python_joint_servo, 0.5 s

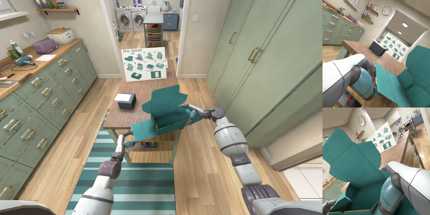R joints 21 23 -9 84 92 -65 1, 636 -132 891, -27 88 -39, 96 29 -1, 119, tips 14 -22 144, 30 140 146, 6 142 145. L joints -18 13 -3 116 21 -17 64, 505 165 840, 59 -71 -38, -78 -63 -2, 28, tips 21 -34 153, 30 -82 154, 6 -82 155. Torso joints 567. Base. Head 0 47. Camera 110 -2 1546, 68 0 -73, 0 -100 0
right.servo_j([0.368, 0.409, -0.159, 1.463, 1.604, -1.135, 0.011])
right.gripper.move(0.119)
right.move_thumb(0.014, -0.022, 0.144)
right.move_index(0.030, 0.140, 0.146)
right.move_middle(0.006, 0.142, 0.145)
left.servo_j([-0.306, 0.224, -0.056, 2.018, 0.366, -0.294, 1.117])
left.gripper.move(0.028)
left.move_thumb(0.021, -0.034, 0.153)
left.move_index(0.030, -0.082, 0.154)
left.move_middle(0.006, -0.082, 0.155)
torso.move(0.567)
base.move(0.000, 0.000, 0.000)
head.move(0.001, 0.821)

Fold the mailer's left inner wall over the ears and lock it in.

right.servo_j([0.367, 0.408, -0.158, 1.463, 1.605, -1.134, 0.007])
right.move_thumb(0.013, -0.019, 0.145)
right.move_index(0.029, 0.134, 0.147)
left.servo_j([-0.271, 0.433, -0.125, 2.070, 0.414, -0.206, 1.066])
